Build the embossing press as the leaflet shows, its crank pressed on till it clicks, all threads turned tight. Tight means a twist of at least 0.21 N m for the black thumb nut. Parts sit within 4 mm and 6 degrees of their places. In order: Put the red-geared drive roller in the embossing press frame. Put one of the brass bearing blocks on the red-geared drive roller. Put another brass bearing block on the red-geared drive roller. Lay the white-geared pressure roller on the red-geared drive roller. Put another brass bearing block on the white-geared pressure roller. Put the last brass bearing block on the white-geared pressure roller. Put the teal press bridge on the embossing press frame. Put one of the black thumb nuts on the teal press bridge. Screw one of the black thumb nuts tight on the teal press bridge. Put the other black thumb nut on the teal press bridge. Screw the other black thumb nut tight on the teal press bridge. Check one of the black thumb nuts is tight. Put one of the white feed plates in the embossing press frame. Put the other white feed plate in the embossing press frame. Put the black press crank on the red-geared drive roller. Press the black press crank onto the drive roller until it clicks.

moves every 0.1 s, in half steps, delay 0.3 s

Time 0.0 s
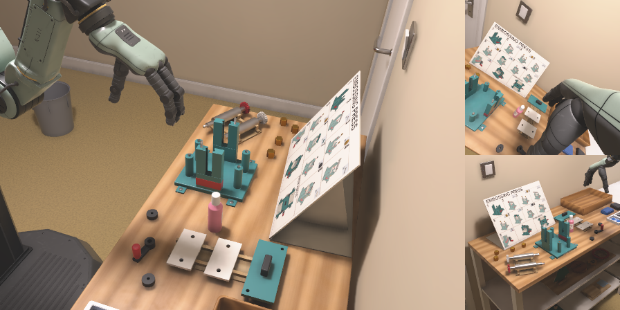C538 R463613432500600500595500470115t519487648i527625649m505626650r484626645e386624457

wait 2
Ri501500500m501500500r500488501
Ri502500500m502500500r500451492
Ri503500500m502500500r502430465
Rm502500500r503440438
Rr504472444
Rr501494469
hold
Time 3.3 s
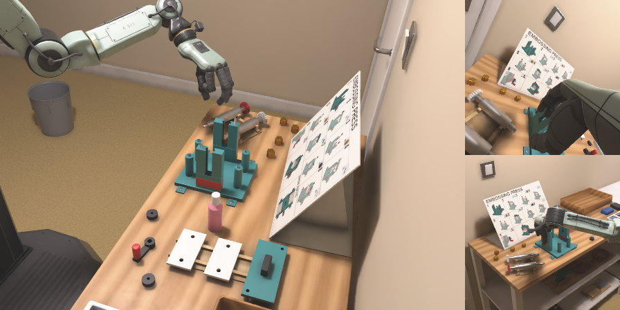C538 R495657518512597480573478436046t519524649i530589650m508588650r486548580e389621499

R517518538495504513500
R514514534495504511500
R510510524497502507500
R504506510498502504500
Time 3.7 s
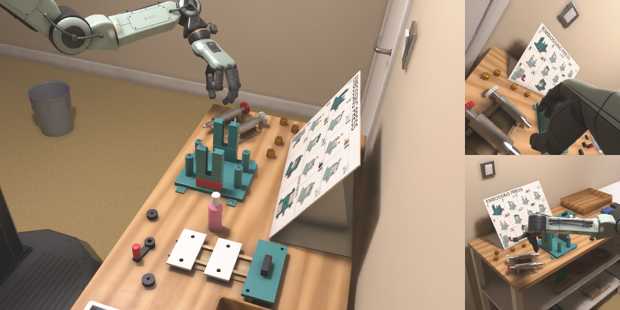C538 R499662528501597475572482433046t519524649i530589650m508588650r486548580e401610510

R501502503
R500500500502500501500
hold
hold
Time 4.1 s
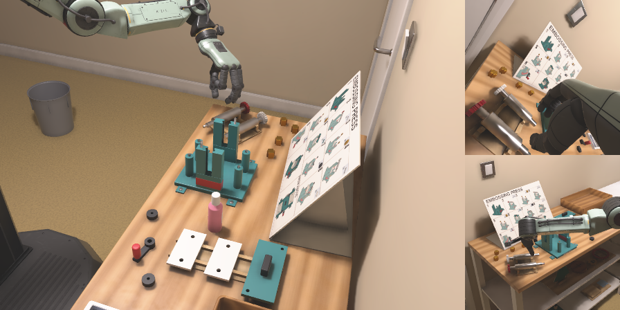C538 R501664533495596473571484432046t519524649i530589650m508588650r486548580e409600517

hold
hold
Re498512499
R498498499
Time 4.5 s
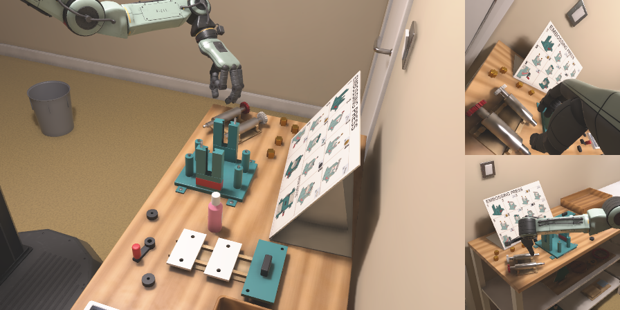C538 R501664533495596474572485432046t519524649i530589650m508588650r486548580e409600517

Re496522498
Re498526499
Re498532499
Re498532499
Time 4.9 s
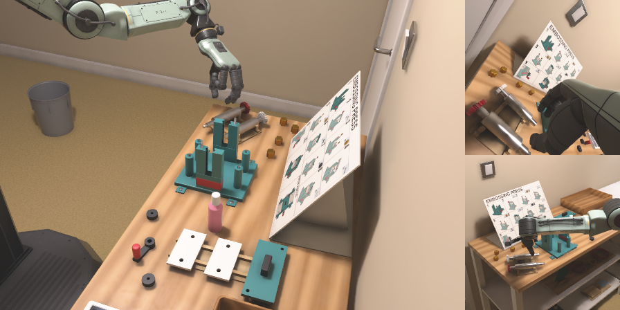C538 R501664533495596474572485432046t519524649i530589650m508588650r486548580e409602516

Re500534500
Re500536500
Re502538501
Re502538501
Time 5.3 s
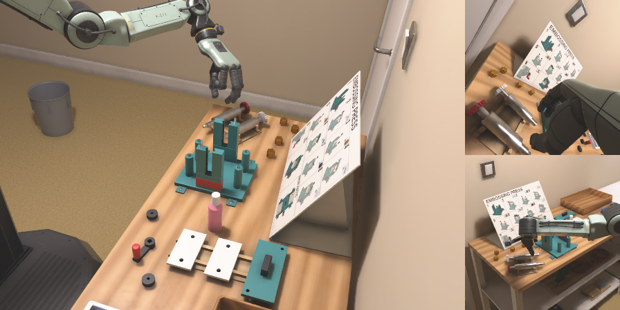C538 R501664533495596474572485432046t519524649i530589650m508588650r486548580e408608516

Re504536502
Re503534503
Re503534503
Re505534504
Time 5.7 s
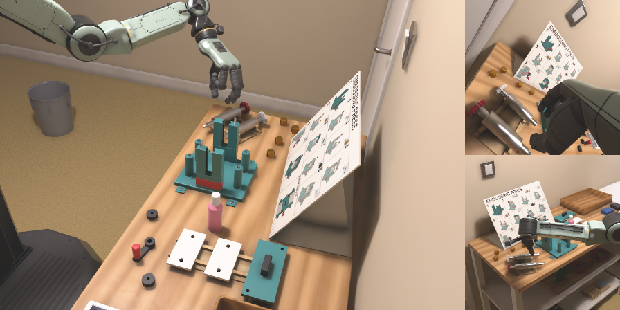C538 R501664533495596474572485432046t519524649i530589650m508588650r486548580e408617516

Re505534504
Re507532505
Re507532505
Re507532505
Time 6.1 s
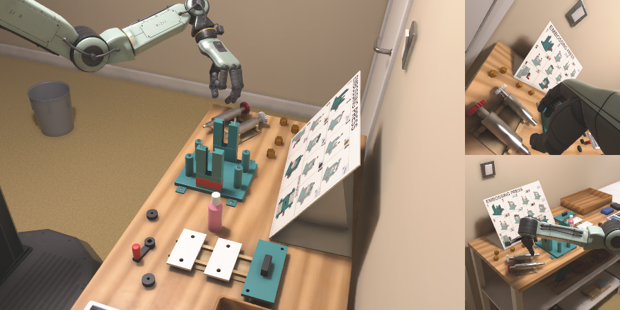C538 R501664533495596474572485432046t519524649i530589650m508588650r486548580e409625517

Re507532505
Re508530506
Re507526505
Re505520504
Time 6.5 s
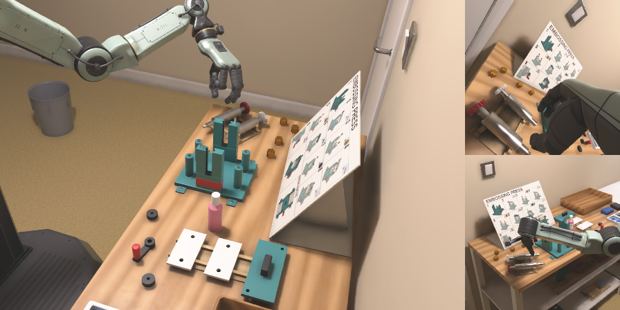C538 R501664533495596474572485432046t519524649i530589650m508588650r486548580e410632517

R500500500e505514504
Re503512503
R500502500
Re502506501
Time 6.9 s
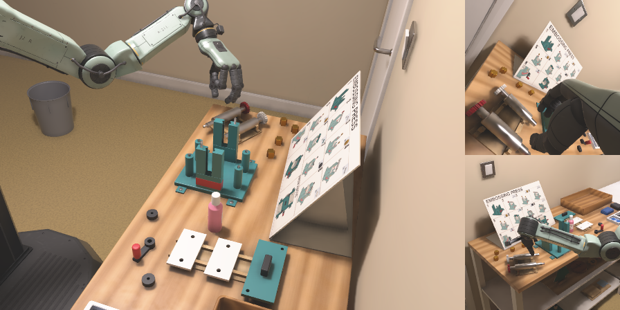C538 R501664533495596474572485432046t519524649i530589650m508588650r486548580e412638518

hold
hold
hold
hold
